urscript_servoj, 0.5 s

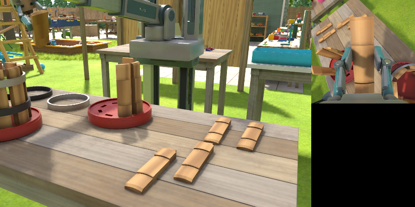R joints 14 99 163 169 53 -90 121, 873 -14 340, 29 75 -59, 81 -52 -26, 43. Torso joints 634. Base. Camera 1505 651 372, -86 -39 -32, -42 91 0
servoj([0.2406, 1.7366, 0.163, 0.169, 0.9282, -1.5707, 2.1097])
rq_move(140)
set_torso([0.634])
set_base([0.000, 0.000, 0.0000])

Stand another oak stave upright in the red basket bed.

servoj([0.2924, 1.6038, 0.136, 0.142, 1.2270, -1.5996, 1.8614])
rq_move(166)
